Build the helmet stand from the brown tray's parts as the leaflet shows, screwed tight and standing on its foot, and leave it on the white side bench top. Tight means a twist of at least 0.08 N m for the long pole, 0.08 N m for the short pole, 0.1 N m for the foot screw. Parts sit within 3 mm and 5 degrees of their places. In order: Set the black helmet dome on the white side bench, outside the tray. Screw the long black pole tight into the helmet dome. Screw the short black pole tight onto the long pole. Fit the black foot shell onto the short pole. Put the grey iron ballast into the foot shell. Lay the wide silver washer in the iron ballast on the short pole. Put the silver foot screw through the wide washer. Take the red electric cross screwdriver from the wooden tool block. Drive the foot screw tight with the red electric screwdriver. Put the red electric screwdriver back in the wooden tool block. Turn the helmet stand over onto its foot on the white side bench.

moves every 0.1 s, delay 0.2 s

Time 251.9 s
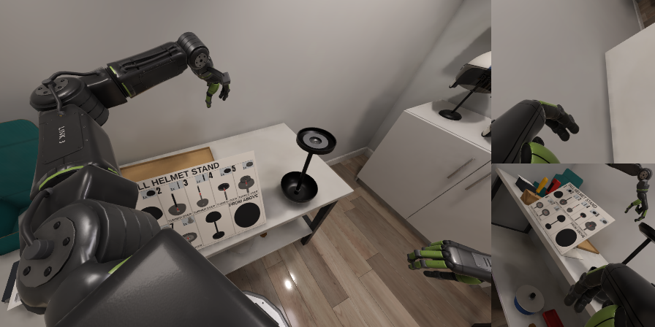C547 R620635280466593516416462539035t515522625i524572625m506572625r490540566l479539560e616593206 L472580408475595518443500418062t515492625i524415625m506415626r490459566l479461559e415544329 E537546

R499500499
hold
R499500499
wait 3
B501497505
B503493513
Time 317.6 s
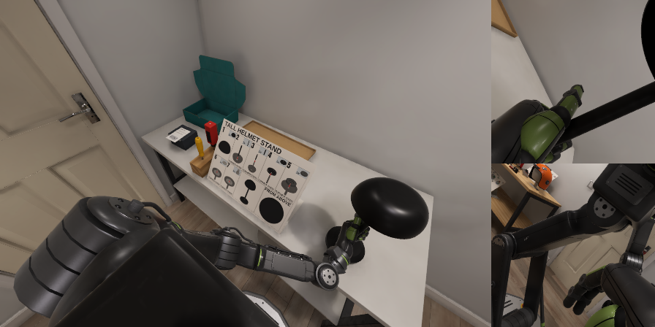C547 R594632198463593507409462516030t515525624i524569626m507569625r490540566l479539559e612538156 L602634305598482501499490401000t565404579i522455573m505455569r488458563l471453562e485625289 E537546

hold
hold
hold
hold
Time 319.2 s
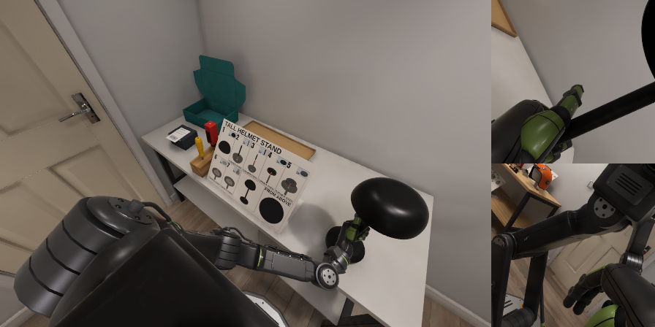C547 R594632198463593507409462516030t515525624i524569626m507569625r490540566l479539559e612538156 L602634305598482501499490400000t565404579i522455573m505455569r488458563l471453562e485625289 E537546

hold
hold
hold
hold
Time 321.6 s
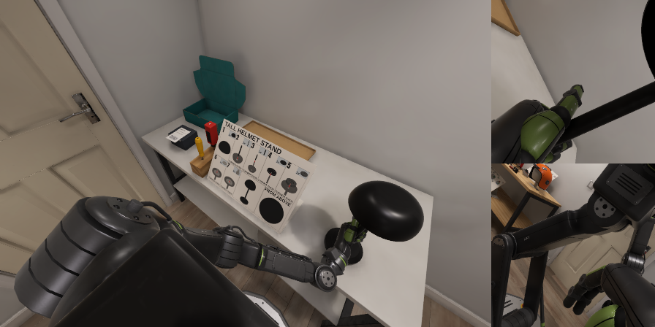C547 R594633198463593507409462516030t515525624i524569626m507569625r490540566l479539559e612538156 L602638305598481501499490400000t565404579i522455573m505455569r488458563l471453562e486624290 E537546

Le503499501
hold
hold
hold
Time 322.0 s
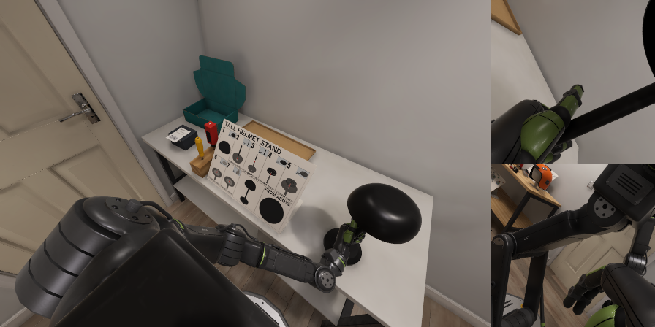C547 R594633198463593507409462516030t515525624i524569626m507569625r490540566l479539559e612538156 L602640305598481501499490400000t565404579i522455573m505455569r488458563l471453562e488623291 E537546

L499500500
L499501500e505499502
Le505498503
hold
L499501500499500501500
hold
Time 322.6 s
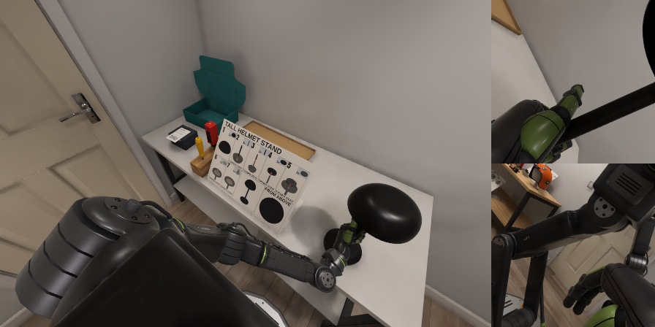C547 R594633199463593507409462516030t515525624i524569626m507569625r490540566l479539559e612539157 L603640305598482501500490400000t565404579i522455573m505455569r488458563l471453562e488622292 E537546

hold
L499500500
L498500500500500499500r500499498e503498503
Li500497506m500498508r500500506l500500507e503498503
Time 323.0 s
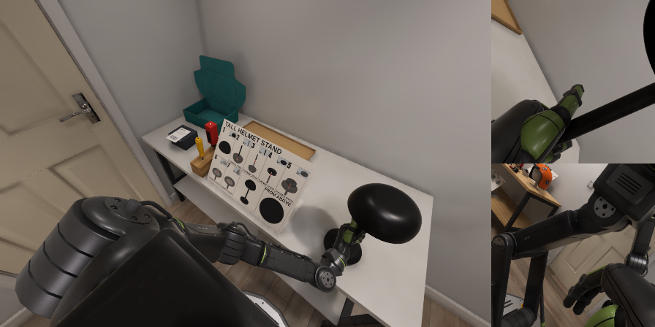C547 R594633199463593507409462516030t515525624i524569626m507569625r490540566l479539559e613539157 L603640305598482501500490401000t565404579i522455573m505455569r488458563l471453562e489622292 E537546

Li500485521m500483531r500486531l499491521
Li501472529m500470537r499472538l498480527
Li501469523m500465529r499466531
hold
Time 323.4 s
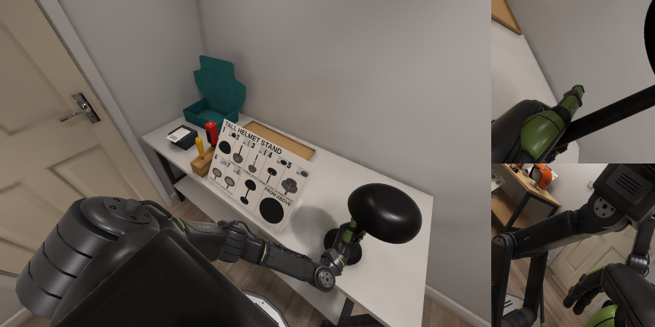C547 R594633199463593507409462516030t515525624i524569626m507569625r490540566l479539559e613539157 L602640305598482501499490400000t565405579i522446588m505447591r488453585l471449578e489622293 E537546

Lm500488504r499489504l499495502
hold
Lt499500501
L497498503r500499500
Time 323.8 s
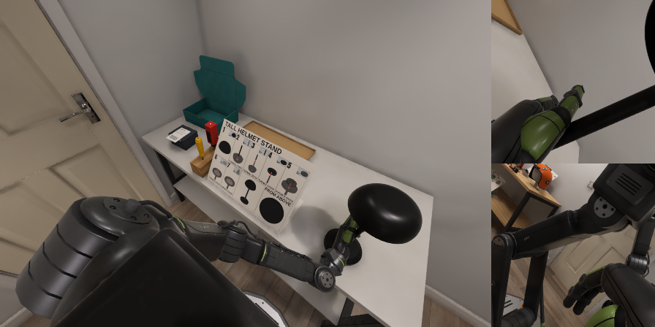C547 R594633199463593507409462516030t515525624i524569626m507569625r490540566l479539559e613539157 L602640305598482501499490401000t565405579i523420605m505417611r487423606l468432591e489622293 E537546

L494496507
L492496510
L490496509
L484496507t500500499
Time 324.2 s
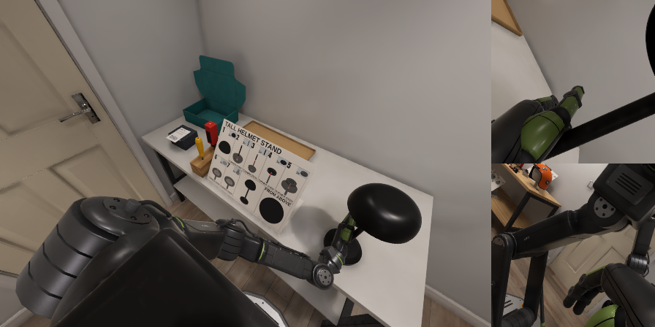C547 R594633199463593507409462516030t515525624i524569626m507569625r490540566l479539559e612539157 L601640307598482501499490401000t564405580i523420605m505416611r487422606l468431591e487622294 E537546

L477496504
L472496502e474503511
L469496501e472502511
L466497501e470501510
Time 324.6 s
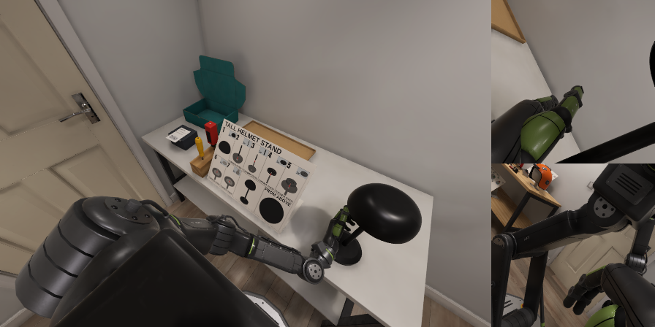C547 R594633199463593507409462516030t515525624i524569626m507569625r490540566l479539559e612539157 L594638310598482501500490401000t564404580i523420605m505416611r487422606l468431591e480623297 E537546

L467496502
L470496502
L474497501
L484498500
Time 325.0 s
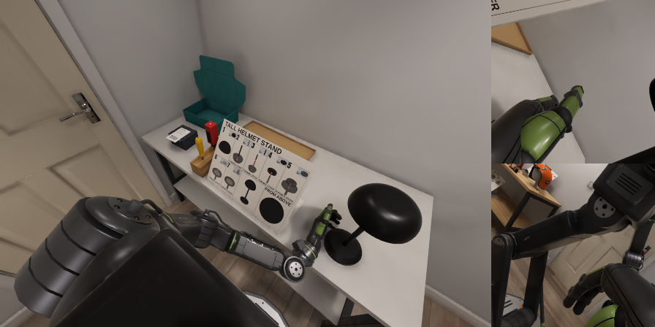C547 R594632199463593507409462516030t515525624i524569626m507569625r490540566l479539559e613539157 L580637310598482501500490401000t564405579i523420605m505416611r487422606l468431591e468623302 E537546

L494498500
hold
hold
L499499500499500500500
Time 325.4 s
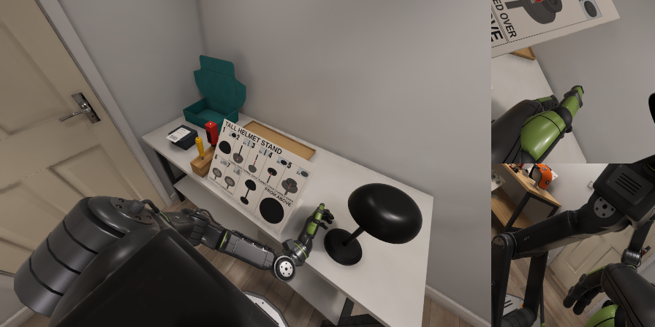C547 R594633198463593507409462516030t515525624i524569626m507569625r490540566l479539559e613539157 L575636310598481501499490400000t564405579i523420605m505416611r487422606l468431591e461623303 E537546

hold
L493496497
L484489491
L477483487
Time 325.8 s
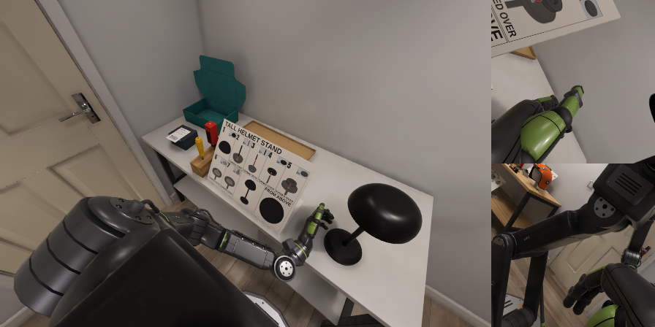C547 R594633198463593507409462516030t515525624i524569626m507569625r490540566l479539559e613539156 L575636310598481501499489401000t564405579i523420605m505416611r487422606l468431591e461623303 E537546

L473480484e477498502
L472479484e478497502
L472480484e478497500
L473480484e478496499
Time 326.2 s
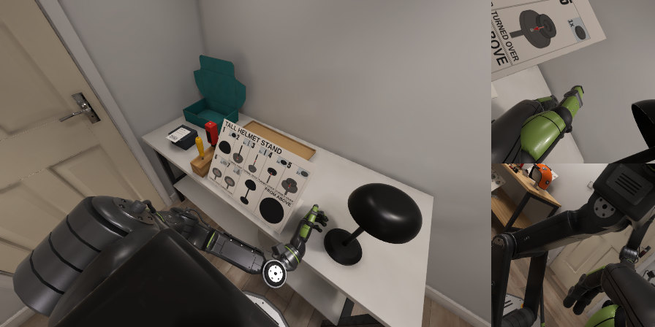C547 R594632198463593507409462516030t515525624i524569626m507569625r490540566l479539559e613539157 L566629305598482502500489401000t564405579i523420605m505416611r487422606l468431591e453622304 E537546

L473480483e479496498
L474480484e480496498
L476482486e482497498
L482486490e487497498
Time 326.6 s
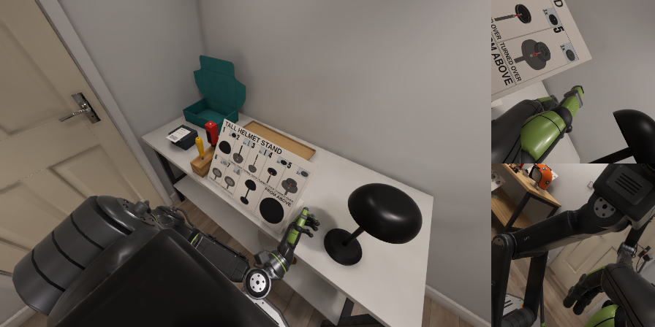C547 R595633198463593507409462516030t515525624i524569626m507569625r490540566l479539559e613539157 L554621297598482501499489401000t564405579i523420605m505416611r487422606l468431591e443621303 E537546

L491493496
hold
hold
hold
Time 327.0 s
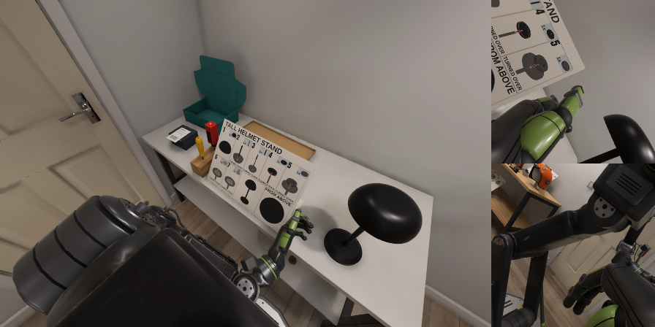C547 R595632198463593507409462516030t515525624i524569626m507569625r490540566l479539559e613539157 L548616294598482501499490401000t564405579i523420605m505416611r487422606l468431591e437619303 E537546

L499499500
hold
hold
hold
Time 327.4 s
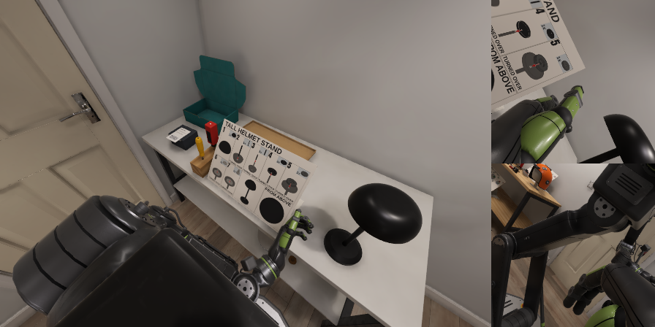C547 R595633198463593507409462516030t515525624i524569626m507569625r490540566l479539559e613539157 L548616294598481501499490401000t564405579i523420605m505416611r487422606l468431591e437619303 E537546

hold
hold
hold
hold
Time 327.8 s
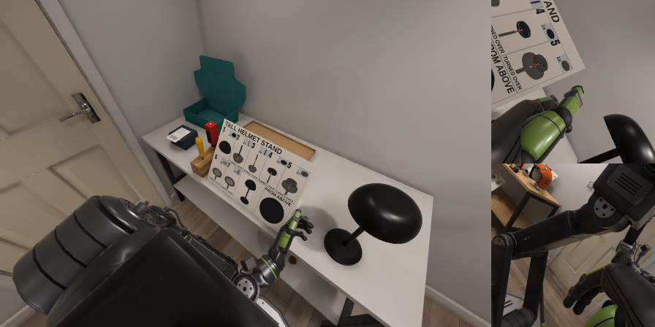C547 R595633198463593507409462516030t515525624i524569626m507569625r490540566l479539559e613539157 L548616294598481501499490401000t564405579i523420605m505416611r487422606l468431591e437619303 E537546

done
